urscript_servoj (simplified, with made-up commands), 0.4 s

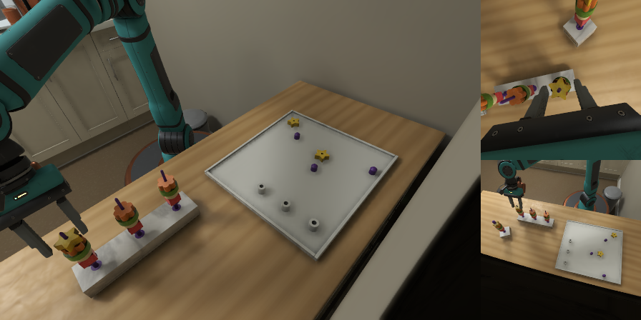R joints 44 3 96 16 68 127, 592 -426 154, 34 3 -94, 9 -100 0, 50. Camera 974 -306 540, -58 42 -70, 63 77 -6
servoj([0.7616, 0.0538, 1.6811, 0.2826, 1.1837, 2.2146])
rq_move(140)

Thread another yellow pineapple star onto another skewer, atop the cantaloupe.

servoj([0.7219, 0.0168, 1.6441, 0.2711, 1.2514, 2.2538])
